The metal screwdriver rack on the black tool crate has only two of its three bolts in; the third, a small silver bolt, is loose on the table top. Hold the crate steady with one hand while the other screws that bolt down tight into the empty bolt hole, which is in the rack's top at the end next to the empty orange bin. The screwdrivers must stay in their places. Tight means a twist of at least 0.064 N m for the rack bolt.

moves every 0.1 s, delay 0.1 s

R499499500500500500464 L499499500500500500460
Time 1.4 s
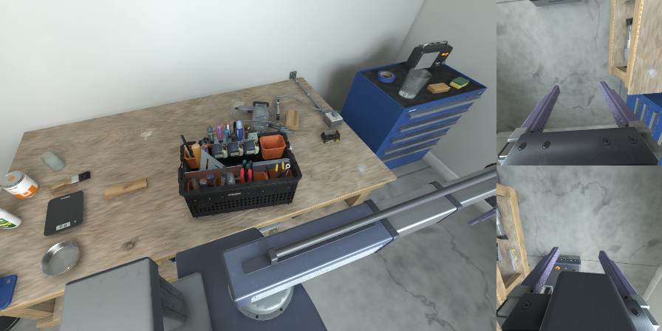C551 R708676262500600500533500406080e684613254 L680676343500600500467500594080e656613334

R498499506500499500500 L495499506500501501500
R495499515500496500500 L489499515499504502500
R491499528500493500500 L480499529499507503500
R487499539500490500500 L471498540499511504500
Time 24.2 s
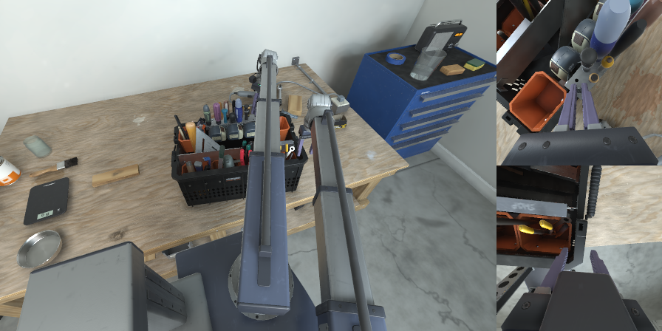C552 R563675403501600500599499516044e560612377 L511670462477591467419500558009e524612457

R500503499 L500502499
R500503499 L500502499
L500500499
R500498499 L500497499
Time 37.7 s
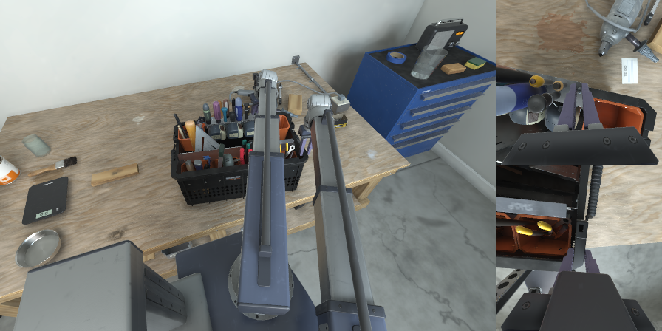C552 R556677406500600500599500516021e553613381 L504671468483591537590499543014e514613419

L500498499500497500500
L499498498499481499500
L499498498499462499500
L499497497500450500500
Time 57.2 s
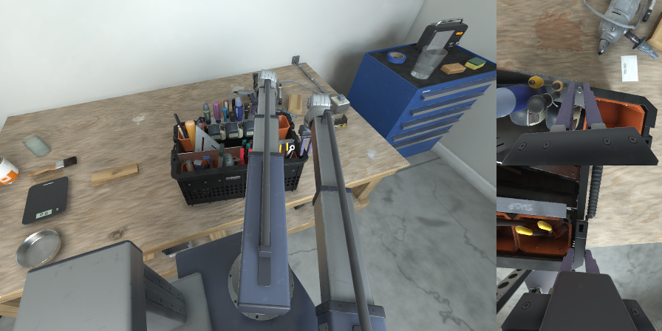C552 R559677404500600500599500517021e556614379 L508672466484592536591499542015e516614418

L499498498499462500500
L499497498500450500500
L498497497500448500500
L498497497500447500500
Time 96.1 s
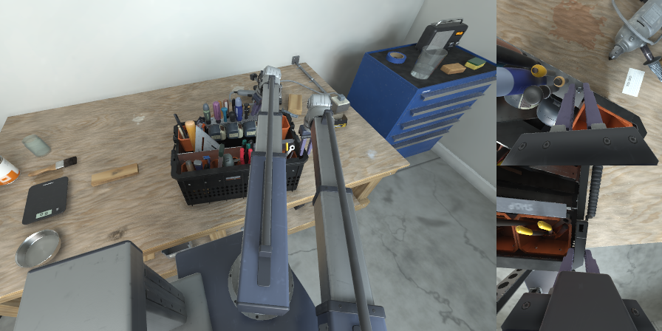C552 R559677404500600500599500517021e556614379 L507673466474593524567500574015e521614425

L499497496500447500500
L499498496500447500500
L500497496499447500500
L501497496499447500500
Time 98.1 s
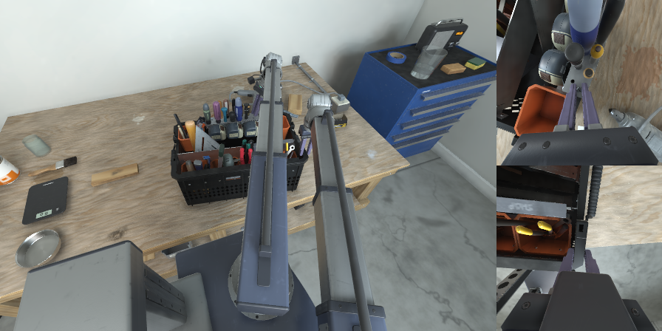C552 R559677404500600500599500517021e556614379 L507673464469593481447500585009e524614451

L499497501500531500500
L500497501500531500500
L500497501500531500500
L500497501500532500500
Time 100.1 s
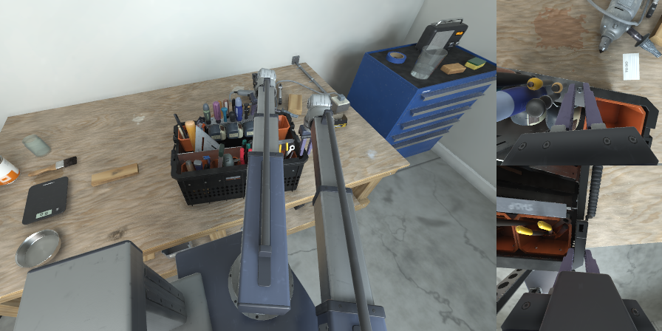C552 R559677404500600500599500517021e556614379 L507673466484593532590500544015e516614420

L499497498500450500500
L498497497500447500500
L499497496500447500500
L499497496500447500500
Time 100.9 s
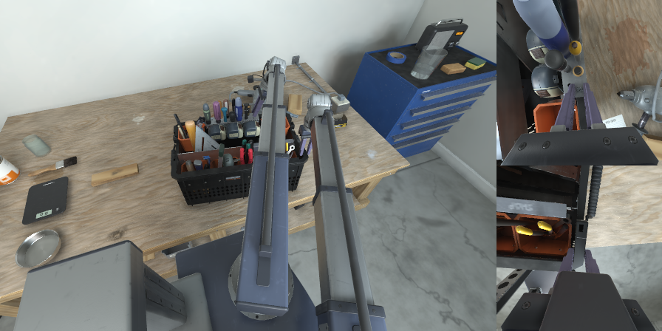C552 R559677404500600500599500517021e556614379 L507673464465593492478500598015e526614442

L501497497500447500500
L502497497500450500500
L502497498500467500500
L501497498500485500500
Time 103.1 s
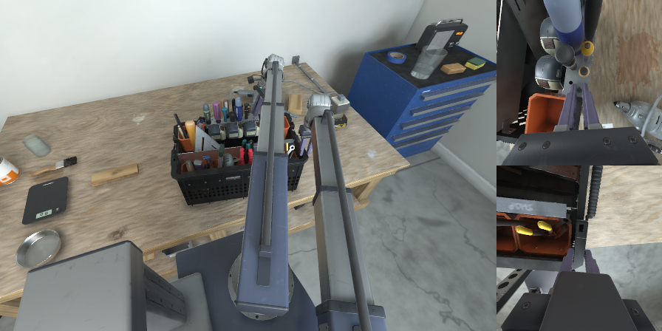C552 R559677404500600500599500517021e556614379 L507673464466593488466500594009e525614447

L500497501500532500500
L500497501500531500500
L500497501500531500500
L500497501500532500500
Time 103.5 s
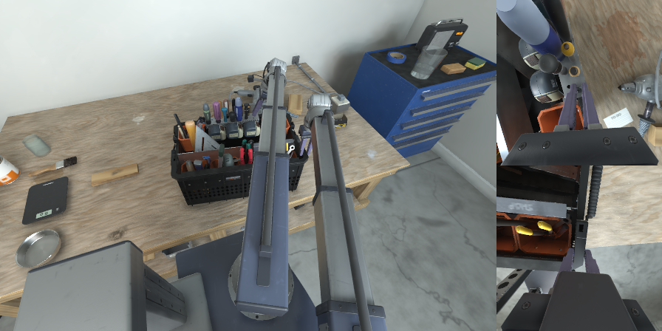C552 R559677404500600500599500517021e556614379 L507673465465593503508500600009e526614439

L500497501500531500500
L500497501500531500500
L500497500500527500500
L500497500500516500500
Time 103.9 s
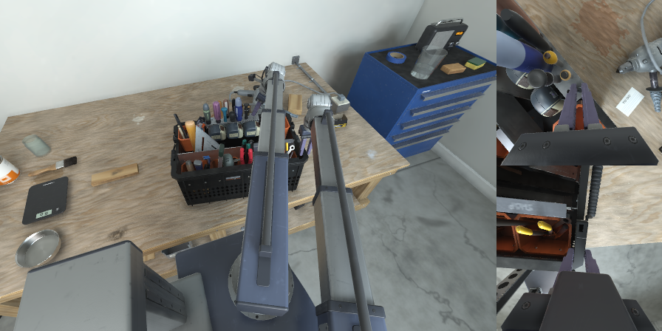C552 R559677404500600500599500517021e556614379 L507673465469594517547500588009e524614430

hold
hold
R501498500 L500497499500500500506
hold
hold
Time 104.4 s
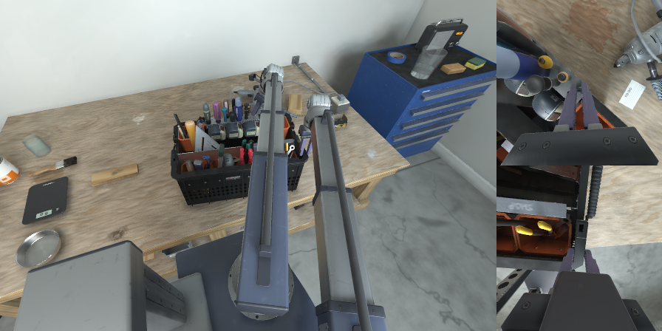C552 R559677404500600500599500517021e556614379 L507673466471594520556500583009e523614428

hold
hold
hold
R500498500 L501497498500485500500
L500497497500471501500
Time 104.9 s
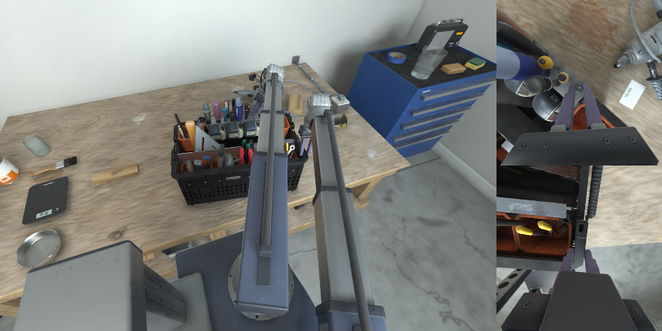C552 R559677404500600500599500517021e556614379 L507673466470593520555500584015e523614428

L500497497500462501500
L500497497500461500500
L500498497500461500500
L501498497500461500500
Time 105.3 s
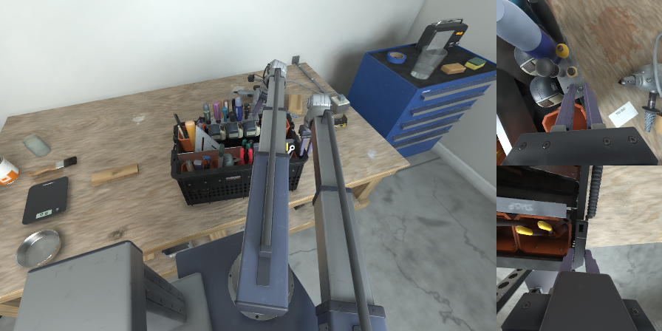C552 R559677404500600500599500517021e556614379 L507673465464593504509500600015e526614435

L500497497500462500500
L500497497500461500500
L501497497500461500500
L502497497500461500500
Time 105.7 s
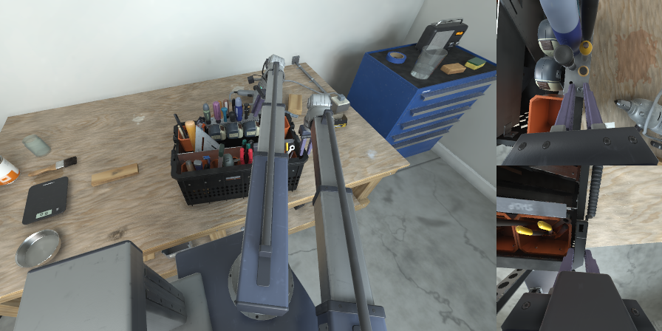C552 R559677404500600500599500517021e556614379 L507673464467593486459500591015e526614446

L502497498500462500500
L501497498500464500500
L501497498500476500500
L500498498500488500500
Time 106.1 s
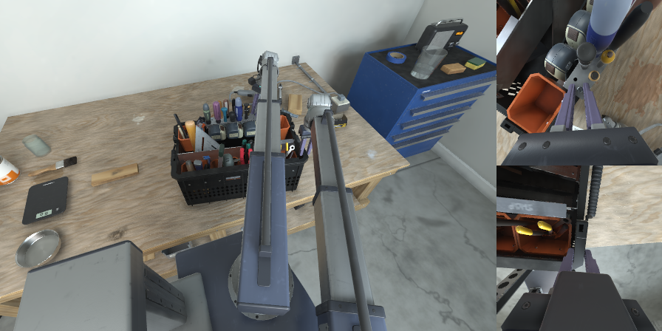C552 R559677404500600500599500517021e556614379 L507673463478593472421500561015e521614455

L501498499
hold
hold
L500498500500513500500
L499498500500526500500
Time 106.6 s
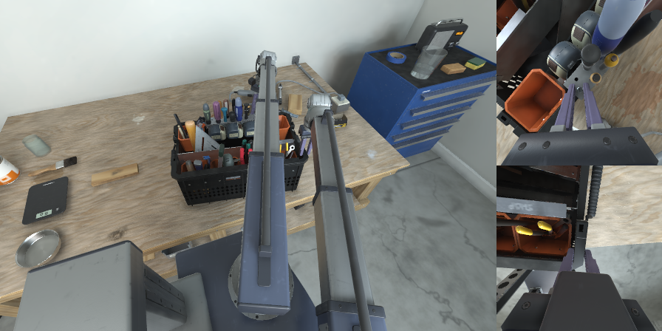C552 R559677404500600500599500517021e556614379 L508673463479593471418500557015e519614456

L499498500500534500500
L498498501500533500500
L499498501500522500500
L500497500500510500500
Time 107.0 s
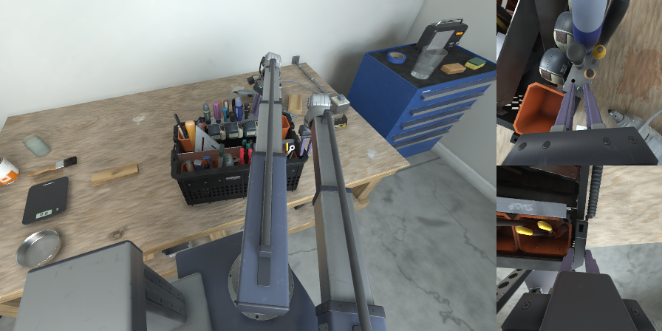C552 R559677404500600500599500517021e556614379 L507673464471593480444500583015e523614451

hold
hold
R501498499
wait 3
L501498499501500500485
L500498498
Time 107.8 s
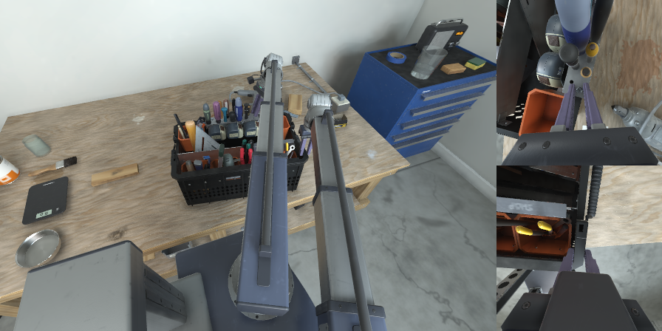C552 R556677406500600500599500516021e553613381 L504673466469593483452500588015e521613451

hold
L500497499500502500500
L500497499500507500500
L500497499500514500500
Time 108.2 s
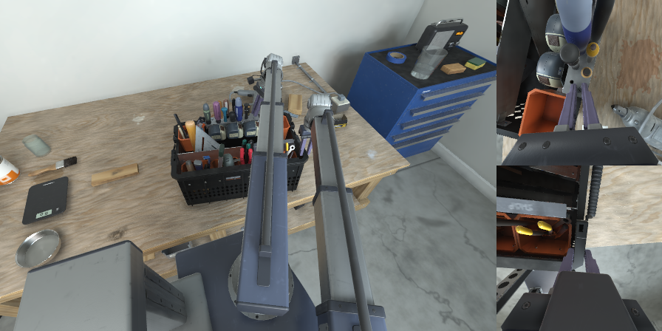C552 R556677406500600500599500516021e553613381 L504673466469594484452500588009e521613451

L500497500500518500500
L500497500500519500500
L500497500500519500500
L500497500500519500500
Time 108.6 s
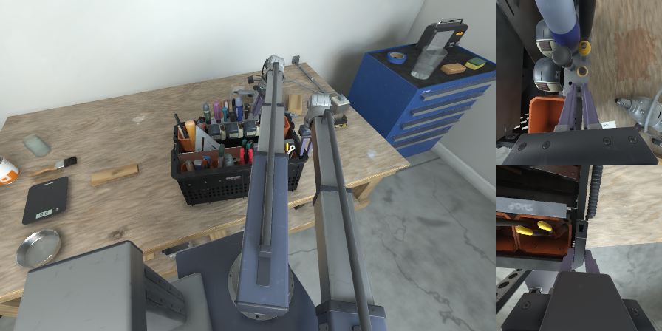C551 R562675407500600500599500517021e559612382 L509671467466594490471500596009e528612447

L500497500500519500500
L500497500500519500500
L501497500500519500500
L501497500500519501500
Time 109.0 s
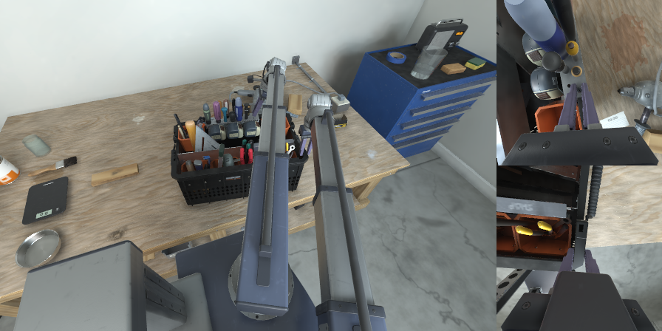C551 R562675407500600500599500517021e559612382 L509671467465594499496499600009e528612442

L501497500500519501500
L501497500500519500500
L501497500500519500500
L501497500500518500500
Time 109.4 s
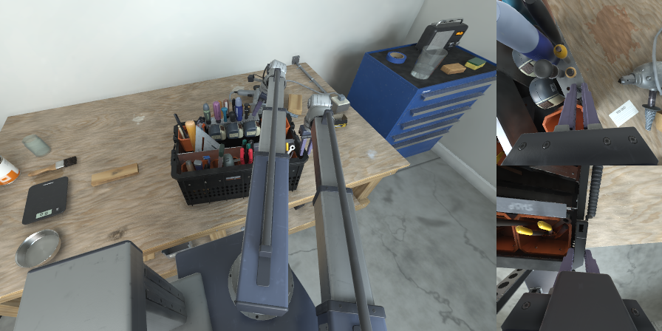C551 R562675407500600500599500517021e559612382 L509671468466594508522500598009e528612437

L501497500500519500500
L501497500500519500500
L501497500500519500500
L501497500500519500500
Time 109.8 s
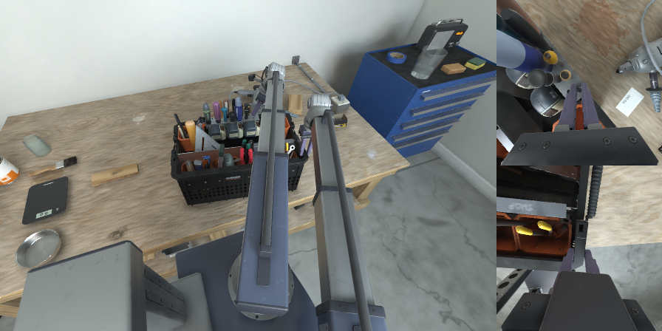C551 R562675407500600500599500517021e559612382 L509671468469594516545500589009e526612432

L501497500501519500500
L502497500501519500500
L502497499500519501500
L502497499500518501500
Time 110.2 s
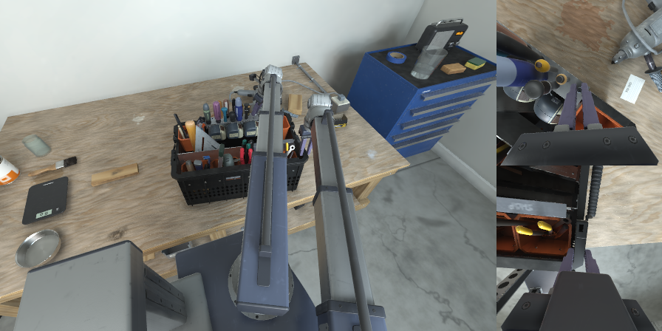C551 R561675407500600500599500517021e559612382 L509671468474594524566499575009e523612428

L502497499500518500500
L502497499501519500500
L502497499501519500500
L502497499501518500500
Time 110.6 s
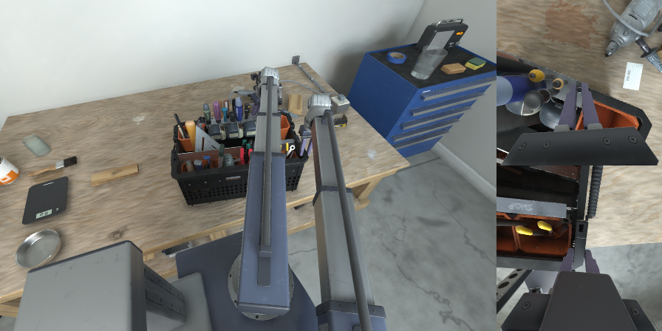C551 R562675407500600500599500517021e559612382 L510671469480593530583500556009e520612424

L502497499500512500500
hold
hold
hold
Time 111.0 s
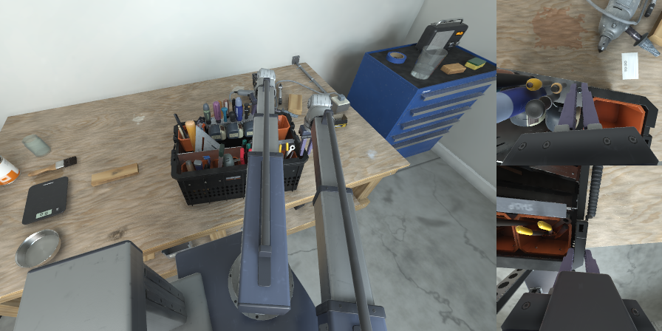C551 R562675407500600500599500517021e559612382 L510671469486593533591499541009e518612422

L501497499500500500510
L501497499500500500506
hold
hold
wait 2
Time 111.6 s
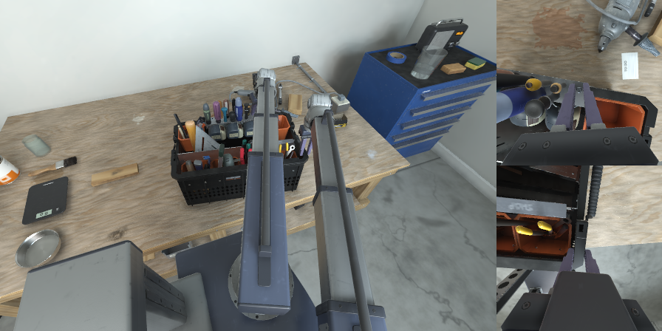C551 R562675407500600500599500517021e559612382 L510671469486593533591500541015e518612423

L499497498500489500500
L498497497500471501500
L499497497500455501500
L499497497500448500500
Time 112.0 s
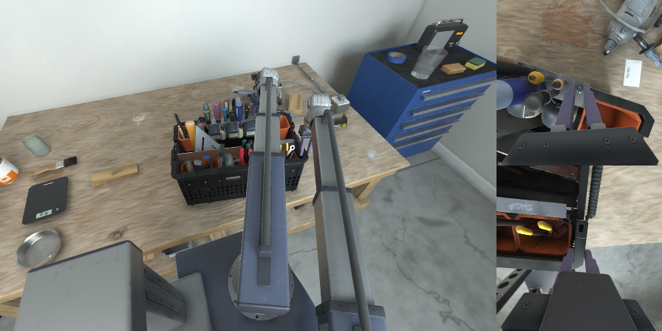C551 R562675407500600500599500517021e559612382 L510671468478593528580500561015e520612424

L498497497500447500500
L499497496500447500500
L500497496500447500500
L500497496500448500500
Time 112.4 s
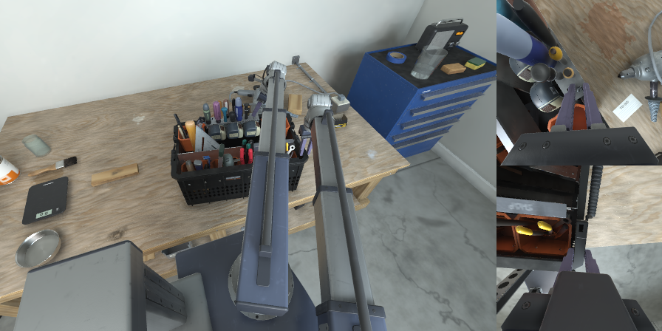C552 R556677406500600500599500516021e553613381 L504673467465593508522500598015e523613435

L500497496500448500500
L501497497500447500500
L501497497500447500500
L502497497500447500500
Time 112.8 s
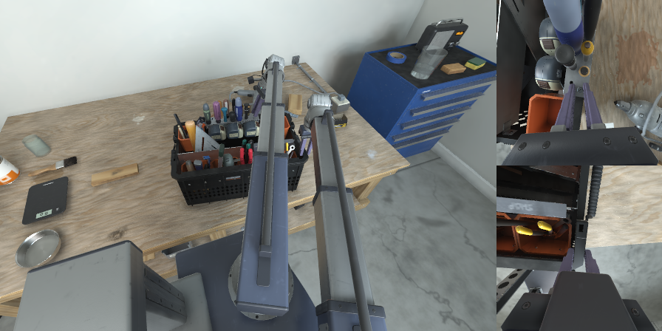C552 R556677406500600500599500516021e554613381 L504673466468593484455500589015e523613448

L502497497500458500500
L502497498500477500500
hold
L501497499500499500500
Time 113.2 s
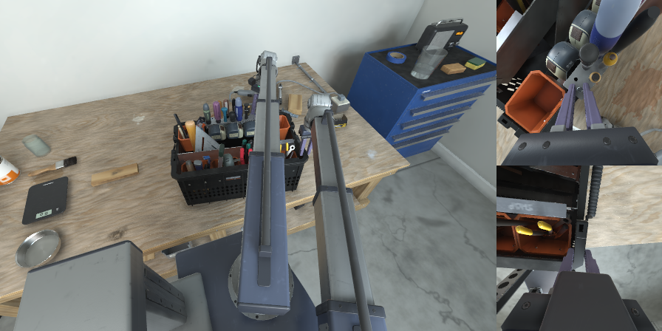C551 R562675407500600500599500517021e559612382 L510671466479593472420500560015e522612458

L500497499
hold
hold
hold
R500498499
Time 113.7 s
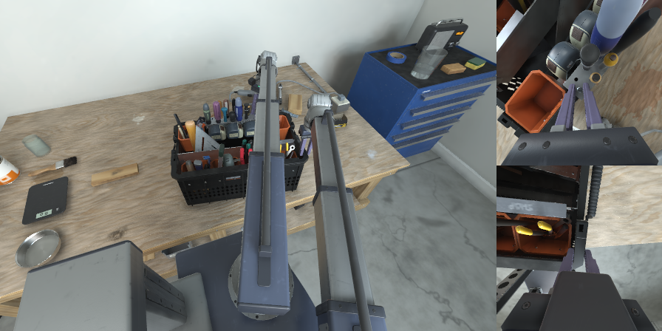C552 R556677406500600500599500516021e554613381 L505673465478593471420500560015e517613457

hold
hold
L500497499500500500485
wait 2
L500497500500501500500
L500497499500506500500
L500497500500513500500
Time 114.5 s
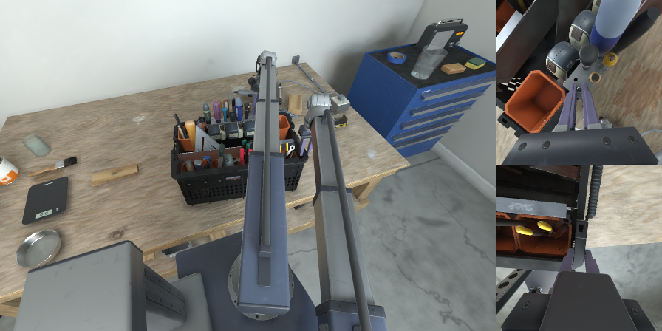C552 R556677406500600500599500516021e553613381 L505673465478593471420500560009e517613458

L500497500500517500500
L500497500500518500500
L500497500500518500500
L500497500500518500500
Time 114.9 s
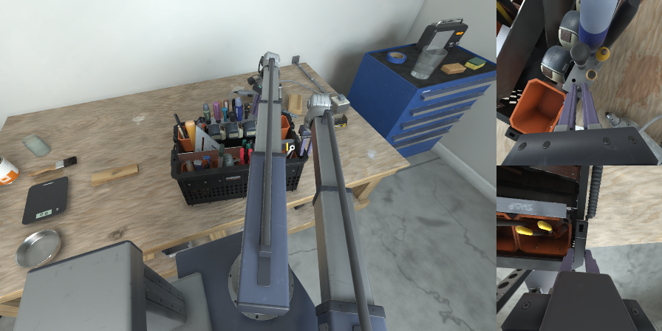C552 R556677406500600500599500516021e553613381 L504673466473593477435500576009e519613455

L500497500500518500500
L500497500500518500500
L500497500500518500500
L500497500500518500500
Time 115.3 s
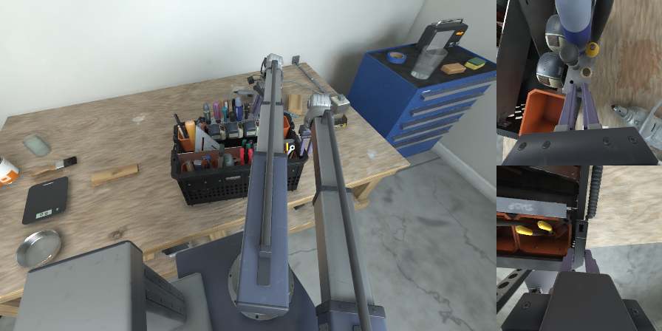C552 R556677406500600500599500516021e553613381 L504673466468593484455500589009e522613451

L500497500500518500500
L500497500500518500500
L500497500500518500500
L501497500500518500500
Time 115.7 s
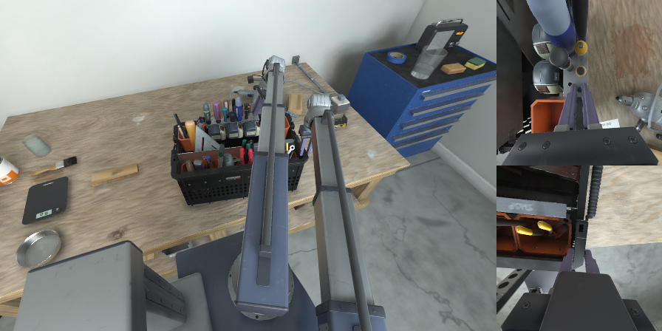C552 R556677406500600500599500516021e553613381 L504673466465593492478500598009e523613446

L501497500500518500500
L501497500500518500500
L501497500500518500500
L501497500500518500500
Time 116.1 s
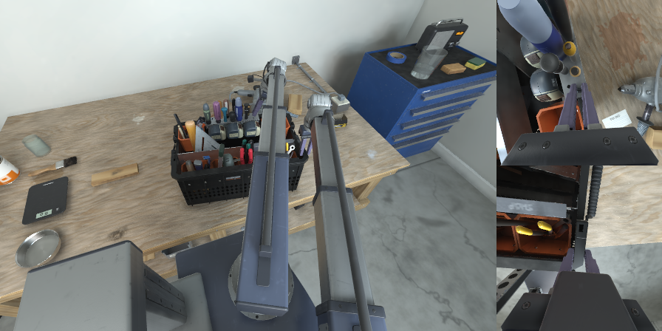C552 R556677406500600500599500516021e553613381 L504673467465593501502500600009e523613441

L501497500500517500500
L501497500500518500500
L501497500500518500500
L501497500500517500500
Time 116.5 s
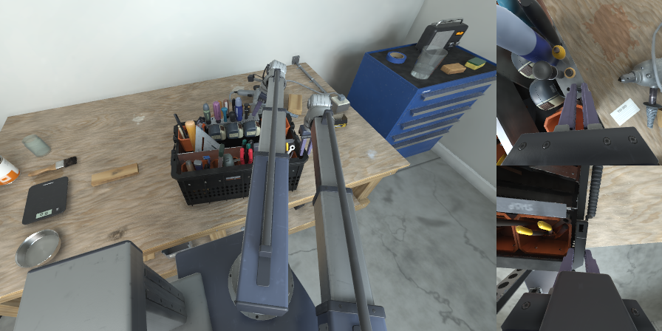C552 R556677406500600500599500516021e553613381 L504673467466594509526500597009e523613436

L501497500500511501500
hold
L501497499
L501497499501500500500
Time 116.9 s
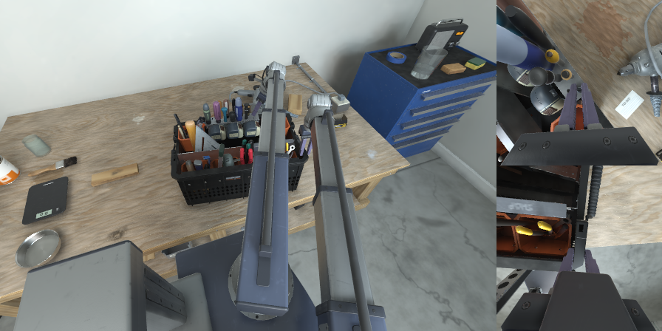C551 R561675407500600500599500517021e559612382 L509671468467593513538500593009e527612434

hold
hold
L501497499500507500500
L501497499500513500500
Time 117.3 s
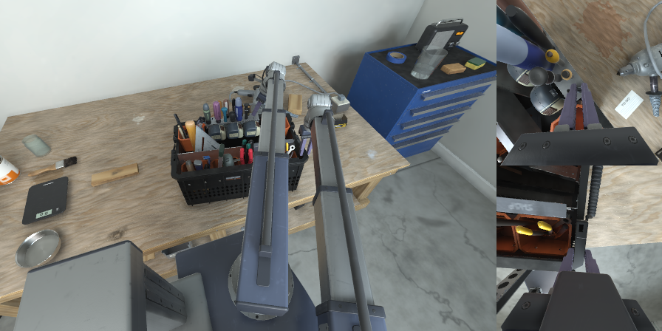C552 R556677406500600500599500516021e553613381 L504673467467593514538500592009e522613433

L501497499501518500500
L501497499501518500500
L502497499500519501500
L502497499500517501500
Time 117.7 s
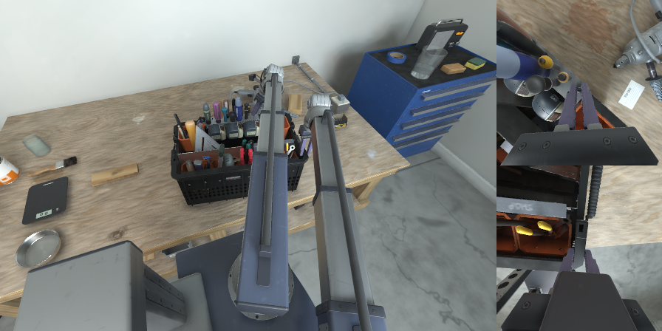C552 R556677406500600500599500516021e553613381 L504673468471593522558499581009e520613429

L501497499500511501500
L501497499500505500500
hold
hold
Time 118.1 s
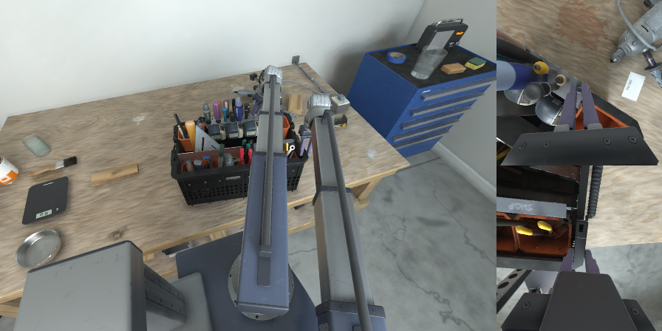C552 R556677406500600500599500516021e553613381 L504672468474593525568500573009e519613427

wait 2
L501497498500507500500
L501497499500514500500
L502497499500519500500
L502497499500519500500
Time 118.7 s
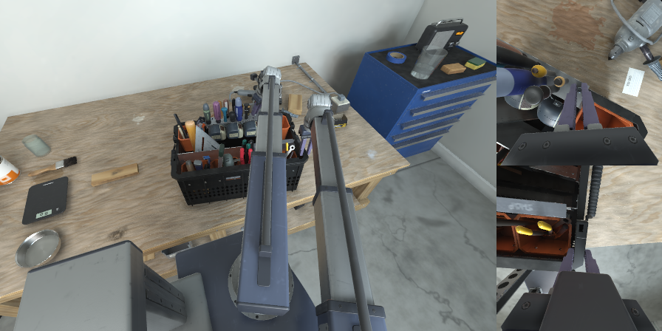C552 R556677406500600500599500516021e553613381 L505672468477593528576500565009e517613425

L502497498500519500500
L502497498500518500500
L501497498500512500500
L501497498
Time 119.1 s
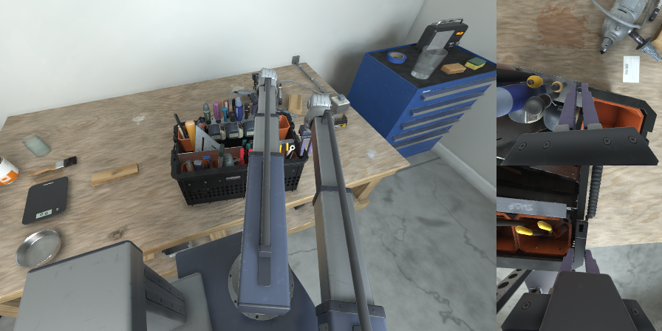C551 R562675407500600500599500517021e559612381 L510671469484593532589500545009e519612423

hold
hold
L500497499
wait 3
L500497499500500500510
L500497499500500500506
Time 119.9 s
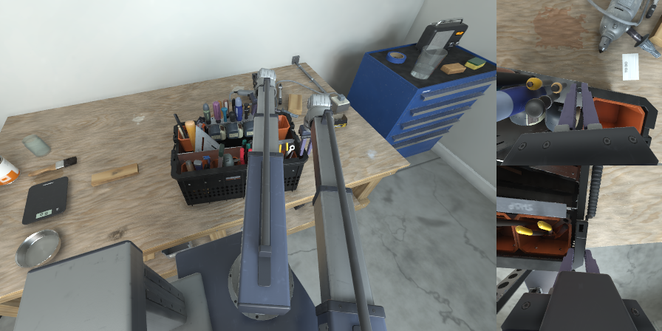C552 R556677406500600500599500516021e553613381 L505672468485593533590500543009e513613422

hold
hold
L500497498500493500500
L500497497500475501500
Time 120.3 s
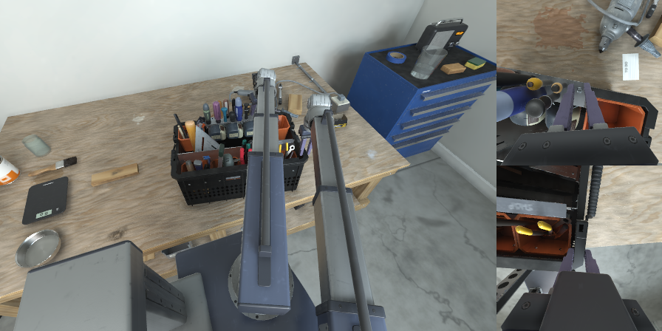C552 R556677406500600500599500516021e553613381 L505672468485593533590500543015e513613422

L500497496500458501500
L499497497500448501500
L498497497500447500500
L499497497500447500500
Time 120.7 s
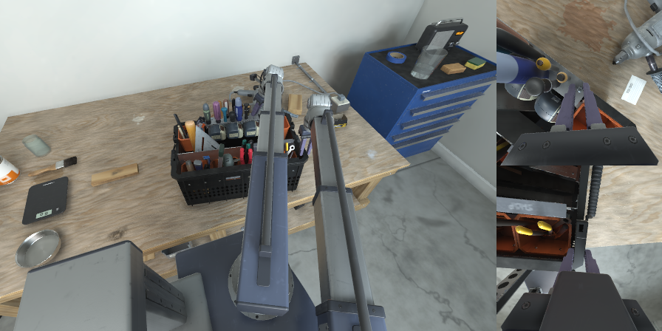C552 R556677406500600500599500516021e553613381 L504672467470593520556500583015e520613428

L499497496500446500500
L499497496500446500500
L500497496501446500500
L501497496501447500500
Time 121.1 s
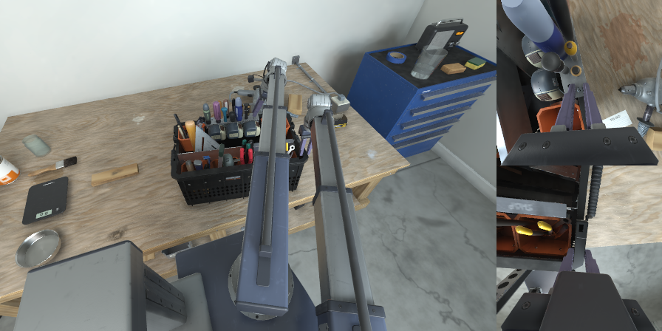C552 R556677406500600500599500516021e553613381 L504673466464593496489500599015e524613441

L501497496500447500500
L502497496500447500500
L502497497500454500500
L502497498500471500500
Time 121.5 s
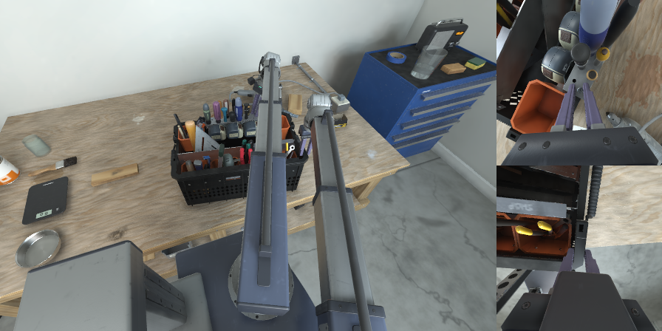C552 R556677406500600500599500516021e553613381 L505673465475593474428499569015e519613454

L500497499
hold
hold
hold
L500497500500500500485
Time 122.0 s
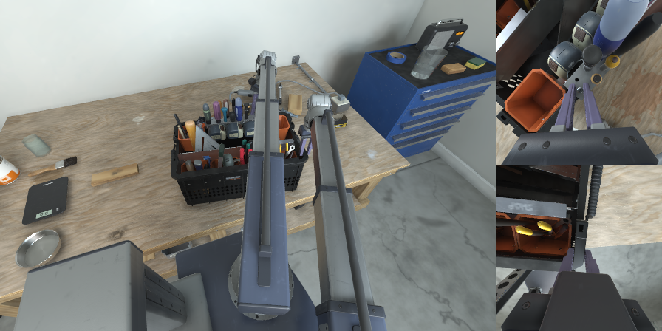C552 R556677406500600500599500516021e553613381 L505673465480593470417500556015e516613458

hold
hold
L500498499501501500500
L500498499501507500500
L500497500500514500500
